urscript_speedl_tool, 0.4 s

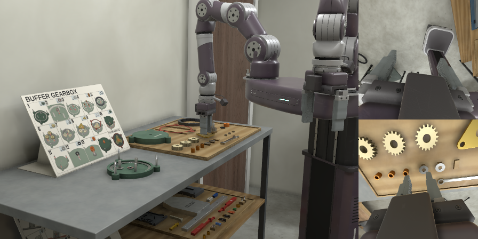R 119 407 1752, 0 100 -1, 47 1 88, 34. L 351 208 1010, 0 100 0, -41 0 91, 94. Base. Camera 483, 0 20 98, 100 -1 0

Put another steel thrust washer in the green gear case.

speedl(in_tool([-0.008, 0.032, 0.008, 0.00, 0.01, 0.08]), a=5) # right
rq_move(161) # right
speedl(in_tool([-0.001, 0.001, 0.000, 0.00, 0.00, 0.00]), a=5) # left
rq_move(0) # left
set_base([0.000, 0.000, 0.000])
